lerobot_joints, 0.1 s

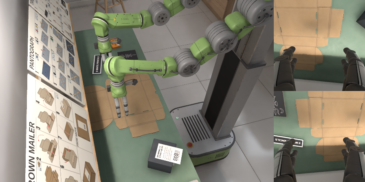R joints -4 35 18 48 139 127 50, 641 -137 979, -1 7 -100, -1 100 7, 126, tips 18 -74 147, 18 74 147, -18 74 147, -18 -74 147. L joints -3 45 -6 67 135 133 45, 638 156 980, 0 -7 -100, -1 100 -7, 126, tips 18 74 147, 18 -74 147, -18 -74 147, -18 74 147. Torso joints 829. Base. Camera 740 898 1919, -16 -63 -76, -96 26 -1
{"right_j1.pos": -4.3, "right_j2.pos": 35.1, "right_j3.pos": 18.3, "right_j4.pos": 48.2, "right_j5.pos": 139.4, "right_j6.pos": 126.6, "right_j7.pos": 49.8, "right_grip.pos": 100, "right_thumb_x.pos": 18.4, "right_thumb_y.pos": -73.9, "right_thumb_z.pos": 146.7, "right_index_x.pos": 18.4, "right_index_y.pos": 73.7, "right_index_z.pos": 146.7, "right_middle_x.pos": -18.4, "right_middle_y.pos": 73.7, "right_middle_z.pos": 146.7, "right_ring_x.pos": -18.4, "right_ring_y.pos": -73.7, "right_ring_z.pos": 146.7, "left_j1.pos": -2.5, "left_j2.pos": 44.5, "left_j3.pos": -6.3, "left_j4.pos": 67.4, "left_j5.pos": 135.2, "left_j6.pos": 133.2, "left_j7.pos": 45.0, "left_grip.pos": 100, "left_thumb_x.pos": 18.4, "left_thumb_y.pos": 74.0, "left_thumb_z.pos": 146.6, "left_index_x.pos": 18.4, "left_index_y.pos": -74.1, "left_index_z.pos": 146.5, "left_middle_x.pos": -18.4, "left_middle_y.pos": -74.1, "left_middle_z.pos": 146.5, "left_ring_x.pos": -18.4, "left_ring_y.pos": 74.1, "left_ring_z.pos": 146.5, "t1.pos": 829.5, "forward.pos": 0.0, "left.pos": 0.0, "turn_left.pos": 0.0}

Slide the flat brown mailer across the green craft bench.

{"right_j1.pos": -4.4, "right_j2.pos": 35.0, "right_j3.pos": 18.3, "right_j4.pos": 48.3, "right_j5.pos": 139.4, "right_j6.pos": 126.6, "right_j7.pos": 49.9, "right_grip.pos": 100, "right_thumb_x.pos": 18.4, "right_thumb_y.pos": -73.8, "right_thumb_z.pos": 146.7, "right_index_x.pos": 18.4, "right_index_y.pos": 73.6, "right_index_z.pos": 146.7, "right_middle_x.pos": -18.4, "right_middle_y.pos": 73.6, "right_middle_z.pos": 146.7, "right_ring_x.pos": -18.4, "right_ring_y.pos": -73.6, "right_ring_z.pos": 146.7, "left_j1.pos": -2.5, "left_j2.pos": 44.5, "left_j3.pos": -6.3, "left_j4.pos": 67.4, "left_j5.pos": 135.2, "left_j6.pos": 133.1, "left_j7.pos": 45.0, "left_grip.pos": 100, "left_thumb_x.pos": 18.4, "left_thumb_y.pos": 74.0, "left_thumb_z.pos": 146.6, "left_index_x.pos": 18.4, "left_index_y.pos": -74.1, "left_index_z.pos": 146.5, "left_middle_x.pos": -18.4, "left_middle_y.pos": -74.1, "left_middle_z.pos": 146.5, "left_ring_x.pos": -18.4, "left_ring_y.pos": 74.1, "left_ring_z.pos": 146.5, "t1.pos": 829.5, "forward.pos": 0.0, "left.pos": 0.0, "turn_left.pos": 0.0}
